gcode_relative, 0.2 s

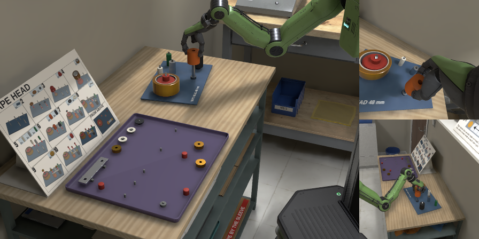R 570 -366 126, 0 1 -100, 69 -72 -1, 42, tips 15 17 124, 24 74 126, 6 75 125, -10 42 56. Base. Camera 920 1337 918, -14 -83 -54, -98 18 -2

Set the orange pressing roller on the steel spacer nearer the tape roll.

G91 G1 X-0.1 Y-0.3 Z-4.9 A0.0 B0.0 C0.0 S27.3
